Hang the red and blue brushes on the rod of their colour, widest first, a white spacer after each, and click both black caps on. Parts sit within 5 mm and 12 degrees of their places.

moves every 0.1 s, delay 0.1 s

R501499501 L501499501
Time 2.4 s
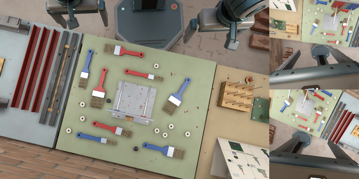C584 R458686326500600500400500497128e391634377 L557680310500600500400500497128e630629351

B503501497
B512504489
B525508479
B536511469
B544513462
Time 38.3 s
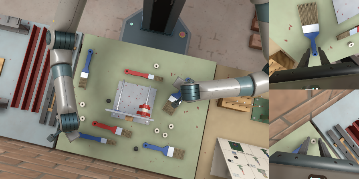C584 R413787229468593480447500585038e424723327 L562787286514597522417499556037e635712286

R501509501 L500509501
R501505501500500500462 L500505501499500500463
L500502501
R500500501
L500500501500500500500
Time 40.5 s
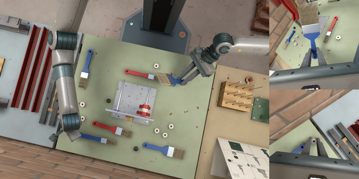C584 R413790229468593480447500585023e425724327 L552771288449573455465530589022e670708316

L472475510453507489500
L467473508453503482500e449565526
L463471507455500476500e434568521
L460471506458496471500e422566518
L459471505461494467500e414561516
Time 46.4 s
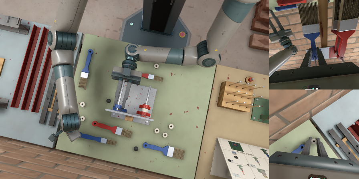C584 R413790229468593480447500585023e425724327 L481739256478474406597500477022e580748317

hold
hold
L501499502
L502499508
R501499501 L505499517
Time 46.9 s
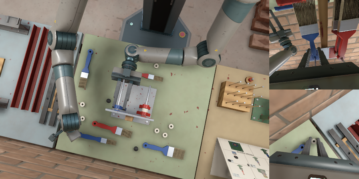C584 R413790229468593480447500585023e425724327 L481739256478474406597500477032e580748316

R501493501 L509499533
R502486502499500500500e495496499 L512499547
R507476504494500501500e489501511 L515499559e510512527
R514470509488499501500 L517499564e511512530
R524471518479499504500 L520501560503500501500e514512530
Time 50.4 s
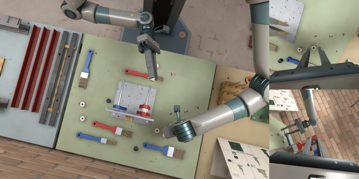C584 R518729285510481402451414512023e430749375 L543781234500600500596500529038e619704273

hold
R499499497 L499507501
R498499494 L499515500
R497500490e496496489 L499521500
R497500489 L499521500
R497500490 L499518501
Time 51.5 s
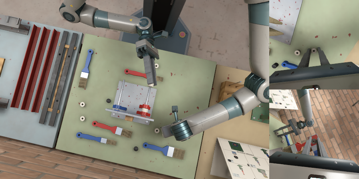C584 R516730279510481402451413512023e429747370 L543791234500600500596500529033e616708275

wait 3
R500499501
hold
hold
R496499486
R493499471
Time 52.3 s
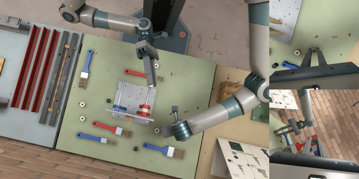C584 R516730278510481402452413512023e429747370 L543791234500600500596500529023e616708275

R489499457e493490471
R489499453e493489469
R490499461e494490474
R493499474
R496499487
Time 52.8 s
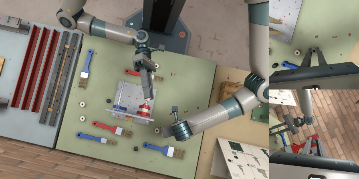C584 R513730263510481402452413512023e427744361 L543791234500600500596500529023e616708275

R498499494500500500512
hold
hold
hold
hold
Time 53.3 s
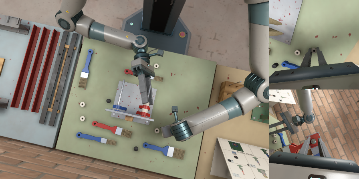C584 R511730259510481402452413512035e427743359 L543791234500600500596500529023e616708275

R502499508
R504499516 L500499501
R507500532 L500494501
R510500545e503509524 L500487502
R511500556500501500500e505511531 L499476505498501501500
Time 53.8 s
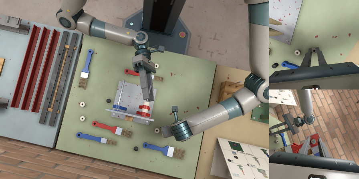C584 R513730263510481402452413512035e427744361 L543791234500600500596500529023e616708275

R506503559500504501500e508512536 L498466512496502502500
R485515554503514503500e514515545 L496460525493506503500
R460528544507525506500e519515549 L493456539489509505500
R439539531514532509500e519513545 L489456552486513507500
R427545518521535510500e517510535 L486458559484514508500
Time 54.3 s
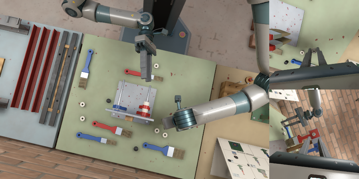C584 R510734285499485401456411514035e431749378 L542778240497600493597505524023e623705275

R422547506528532508500e511506521 L482460563484515509500
R420548496533528505500e505502507 L478462565484515510500
R423547486537522501500e497498493 L471463564484515510500
R427546479540517497500e490494480 L465464563485514510500
R435543472540511492500e484490468 L455465558486511510500
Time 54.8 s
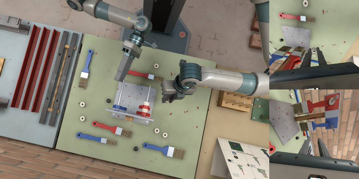C584 R477755286456524413468406490035e434751386 L533761268479593470598522498023e631706279

R443539467539506488500e480487462 L446467551487508510500
R453535462536501484500e480486460 L438469542488504513500
R461531458534497480500e480483456 L434471536488500517500
R472526454533493477500 L436473530488494524500
R482520449532490475500 L440475526488490530500
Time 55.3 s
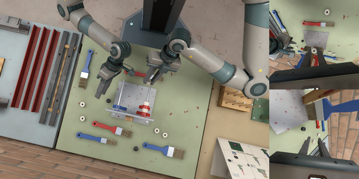C584 R456770272459567438454426451035e426746372 L512749285463583458593535486023e612716279

R493513445530484473500 L451477522488487535500
R502507441528479472500 L461478517488485538500
R510501442525477473500 L473479512487483538500
R517498445523476475500 L481480509487482536500
R520499454519479479500 L488481507485479534500
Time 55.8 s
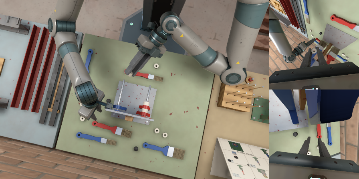C584 R453776247502596473453477415035e421734345 L491739293440547435566575493023e600734295

R519503464514482484500 L494482505484474531500
R515508477509488489500 L498483504484471528500
R509512489 L501483503486469524500
R504511497 L502486501488471519500e460523555
R501507500 L502488498491475514500e464516547
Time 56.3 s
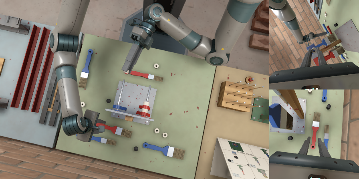C584 R458779235525597492469500405035e428723324 L489733294458510410534594494023e592750319

L502493494494482508500e474509530
L501496490497490504500
L501498490
hold
hold
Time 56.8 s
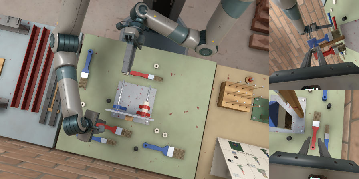C584 R458781235525597492469500405035e428723324 L489731291477500403526596494023e582754330

hold
R501500501 L500499501
R501506501500499500500 L500499497
R501514501 L499499493
R501520501 L499499490
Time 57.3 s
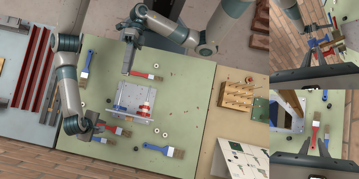C584 R458782235525597492470500405035e429723324 L488731290477500403525597494023e582754330

R501521501 L499499489
R502517501 L499499490
R502513501 L499499490
R502509501 L499499492
R501505501499500500465 L499499494
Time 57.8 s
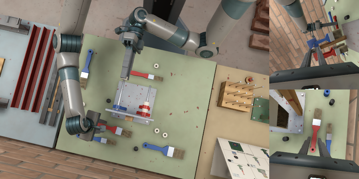C584 R458789235525597493470500405035e430725324 L488731286477500403525597494023e581753328

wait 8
R502499501
hold
hold
R501495500 L499499489
R501490501 L496499476e499493483
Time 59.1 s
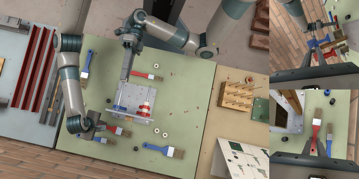C584 R459790235525597492470500405022e431725325 L487731284477500403525597494023e581753327

R499480501499499502500 L492500460e498489474
R496471501498497504500 L489499450e497487469
R489462503495492510500 L488499449e496487470
R481456506491488517500 L490499453e497488473
R473454508487484523500 L493499464e498490480
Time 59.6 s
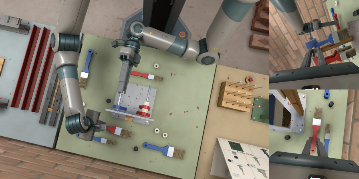C584 R457783235521597490473496404022e428724325 L483731269477500403526596494023e580749318

R471453511485480526500 L496499476e499493486
R470456513484478528500 L498499487
R472459516483477529500 L499500494500500500511
R474463519483476529500
R477466522483475528500 L501499500
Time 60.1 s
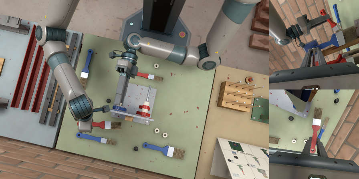C584 R445765239490595471506471404022e414720332 L481731259477500403526596494031e579746313

R482470525483473526500 L503498507
R487472529483472525500 L505498516
R494475534483471523500 L508499531
R503477538482470521500 L512500545e504510521
R512480542482469519500 L514499555e504512527
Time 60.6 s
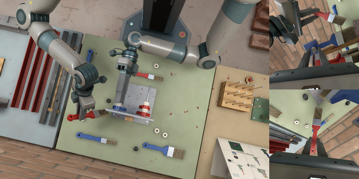C584 R437753249474577441552460425022e397714349 L482731262477500403526596494034e580747315

R521481545482469518500 L517500560501500501503e505513531
R528483548482470517500 L523505557504498503500e507515535
R534485549482472516500 L532512551510496504500e514518549
R540487549482474516500 L546526534519493508500e526519557
R545489549482476516500 L559538516528491511500
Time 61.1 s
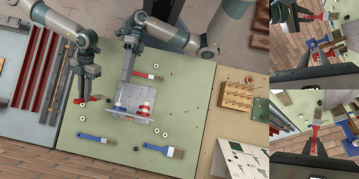C584 R445746267487553416586464465022e385709373 L489733285478504403524597499037e583753328

R550491547483480516500 L567547496532489514500
R553494543484485516500 L569549481534488514500
R556495538485491516500 L567549469533488513500e547498504
R559496533487497515500 L563547462532489512500e545494491
R562496527489501513500 L556544454530491509500e541490479
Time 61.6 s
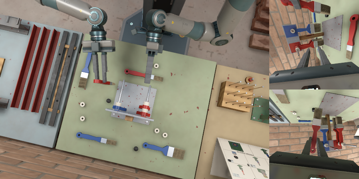C584 R464743286502531405598482496022e388716388 L514751283487542410504591542037e601757343

R565496521492504510500 L548541447529493506500e534487469
R566497513495506508500 L535537439528495502500e517484456
R567498506498508506500 L523533432528497498500e502479439
R566499499501509504500 L511527428529499495500e486475428
R564499494503509503500e598546485 L504521425529501494500
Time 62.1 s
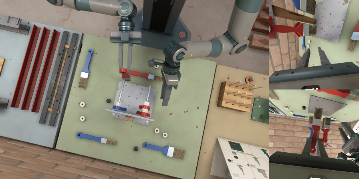C584 R490742293493520402600496492022e416742387 L532768261491574433493566575037e612752329

R557499490504509502500e592535484 L499515425529503496500
R549499488504508501500e581524483 L495510426529505498500
R536499488504506500500 L490506433526506497500
R525499489503504500500 L485503440523507495500
R514499490 L481501449519509492500
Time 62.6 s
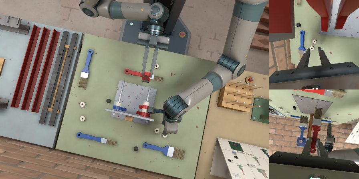C584 R513742289480524405598500479022e452757380 L532776229496595468500532595037e600738299

R506499492501501500500 L478499457516512489500
R502499493 L477499465514514487500
R500499495 L479502473511514487500
L483507481509513489500
L490511490505509492500
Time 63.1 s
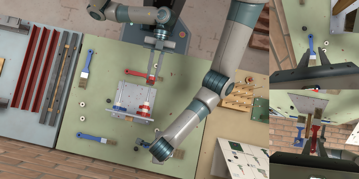C584 R516742285478526406597500477022e458757377 L524776211507599493518506598037e577717278

L495513496
L499510500
hold
hold
hold
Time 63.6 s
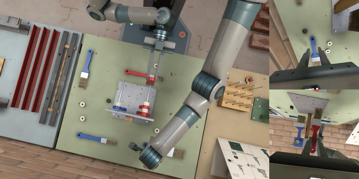C584 R516742285478526406597500478022e458757376 L521781208513599497526500597037e567710276

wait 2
L501499501
R500499500 L501502501
R499500496 L501509501
R498500492 L500516501
R497500490 L500520501
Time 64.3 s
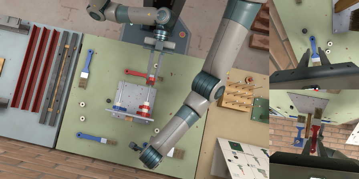C584 R516742284478526406597500478022e458757376 L521782208513599496526500597037e567710276

R497500489500501500500 L500520501
R497500490 L500516501
R498499491 L500512501
R498499493 L501507501
R499499495 L500503501500500500463
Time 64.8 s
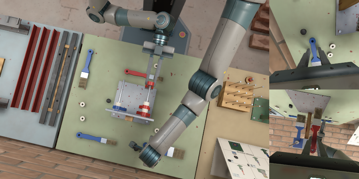C584 R515743280477526406597500477022e458757373 L521790208514599497526500597037e564711277

L501501501
hold
hold
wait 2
R498499489
R495499477
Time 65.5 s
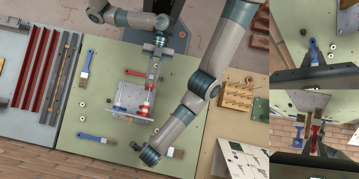C584 R514743278477526406597500477022e457757372 L521791208514599497526500597022e564710277

R492499466e491493474
R491500464
R492499469
R494499478 L500498502
R497499488 L500493502
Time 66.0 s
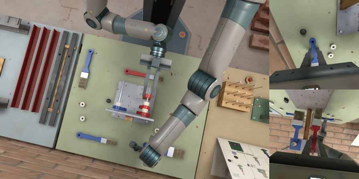C584 R511743266477526406597500477022e455754364 L521791208514599497526500597022e564710277

R499499494500500500510 L501485502
L503474503498499502500
R500499501 L506467506497498504500
R501499505 L510466512494495507500
R503499510 L515469517492492509500
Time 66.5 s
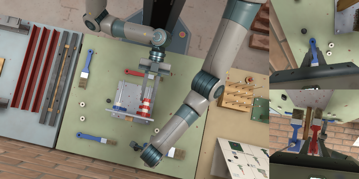C584 R510743263477526406597500477032e455754362 L522785208512599495525502597022e569713277

R504499516 L518472522489490510500
R506499525 L520475527485487511500
R508499534 L520477531482485511500
R506500541500499499500 L521478537478482511500
R500502546500496496500 L522478544473480510500
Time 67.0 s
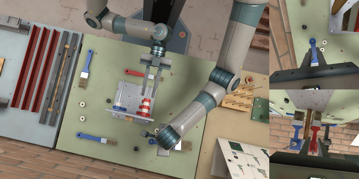C584 R512743268477526406597500477032e456755367 L527774216501598481512519598022e591728287

R486506545501493492506e463498543 L522477551469478509500
R465510538502487487500e435489562 L520477557467479507500
R446513529503483482500e412474577 L517478562466480507500
R432514521505481480500e399457581 L514480566466481508500
R427512514507482479500e395440568 L509481569467481510500
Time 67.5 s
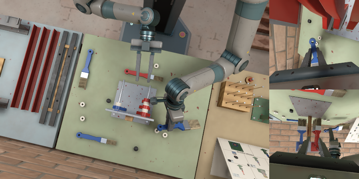C584 R505746286493531405599488489038e439753387 L537765237500580440479558578022e608745311

R427511507511484482500e394426537 L503481570470482511500
R428511500516488484500 L497480569472483512500
R427515490521497489500 L488478569474485512500
R426520480526506493500 L477476569474487513500e470519577
R428525470529515497500 L465474567475489517500e463515578
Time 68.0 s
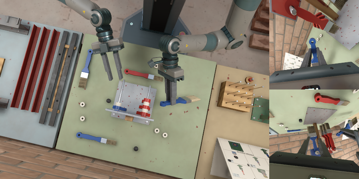C584 R475752288521545413593464503038e397725402 L538758264509550414453578541022e610755340

R430529464531521501500 L455473562476493522500
R435531461533525505500 L445472551478498529500
R439532460534528508500 L439473539481503535500e473502525
R447532461533528509500 L436476527485508541500e478501508
R454531465531527509500e530508417 L436479518490511543500e482500497
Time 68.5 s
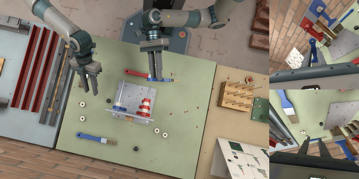C584 R445765273498577437588472463038e390717378 L520747288506523403426566511022e596759365

R465530473526522508500e528504430 L439485513495512543500e484500493
R475527481520517507500 L445490510500512541500e485500492
R486524490512510505500 L454495506504509535500e485500493
R493518496 L463498502506507527500
R498511499502502501500 L476500497505504517500
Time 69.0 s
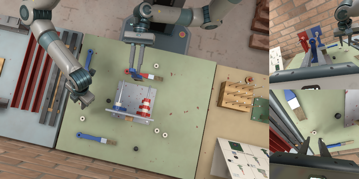C584 R431777262476592471574498433038e400720352 L496741293482512402403515519022e588759364

L487500493
L495500493
L499500495501501501500
L501499498
R501499501
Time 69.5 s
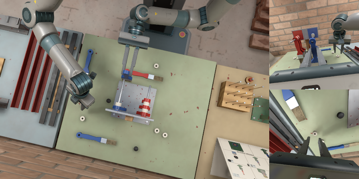C584 R430780261475593473573500432038e402721351 L489742291477514404403500523022e585759362

hold
hold
R501507501 L500500497
R501515501 L499500493
R502520501 L498500489
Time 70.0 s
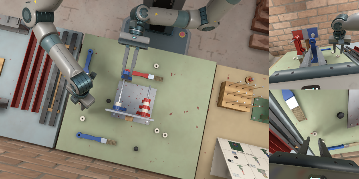C584 R430781261475593473573500432038e402721351 L489742291476514404403500524022e585759362

R501521501 L498499488
R501518501 L498499489
R501513501 L498499490
R501508500 L499499492
R501504500499500500462 L500499494
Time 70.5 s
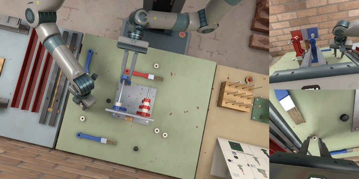C584 R430788261475593473573500432038e403723352 L488742286476514404403500524022e584759359

hold
R502500501
hold
R501499501
hold
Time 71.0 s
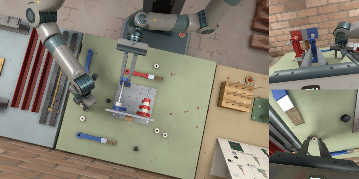C584 R430790261475593472573499432034e404724353 L487742284476514404403500524022e583759358

hold
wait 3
L499499490e497499489
L496499479e494498481
L493499466e491497473
L491500458e489496470
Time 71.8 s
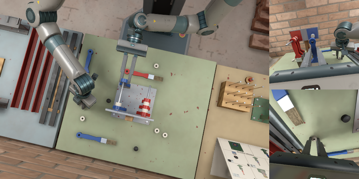C584 R430790261475593472573499432022e404724353 L487742282477514404403500524022e583759355

L491500456e489495469
L492499460e490495472
R501495501 L494499469500500500500e492496478
R501489501 L496499479
R501480502499498500500 L498499488
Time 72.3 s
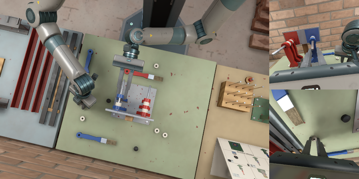C584 R430790261475593472573499432022e403724353 L483742265477514404403500524022e579757344

R501471505498494499500 L499499494500500500510
R502463511495487497500
R505456517491481495500 L501499501
R511453524484478496500 L503499508
R519451530478479497500 L505499517
